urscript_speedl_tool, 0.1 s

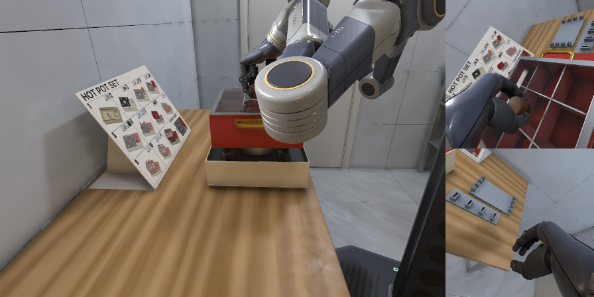R 290 256 1188, 0 100 0, -96 0 29, 14, tips 15 32 125, 24 61 126, 6 61 125, -10 40 66, -22 39 60. L 84 176 703, -7 100 0, 75 5 -66, 17, tips 15 -30 124, 24 -61 125, 6 -62 124, -11 -43 56, -22 -42 51. Base. Camera 399, -2 43 90, 100 5 0

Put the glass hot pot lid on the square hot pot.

speedl(in_tool([0.000, 0.000, 0.000, 0.00, 0.00, 0.00]), a=5) # right
rq_move(216) # right
set_thumb([0.000, 0.000, 0.000]) # right
set_index([0.000, 0.000, 0.000]) # right
set_middle([0.000, 0.000, 0.000]) # right
set_ring([0.000, 0.000, 0.000]) # right
set_little([0.000, 0.000, 0.000]) # right
speedl(in_tool([-0.001, 0.000, 0.013, 0.00, 0.00, 0.00]), a=5) # left
rq_move(250) # left
set_thumb([-0.003, 0.023, 0.006]) # left
set_index([0.004, -0.014, 0.002]) # left
set_middle([0.000, 0.000, 0.000]) # left
set_ring([0.000, 0.000, 0.000]) # left
set_little([0.000, 0.000, 0.000]) # left
set_base([0.000, 0.000, 0.00])
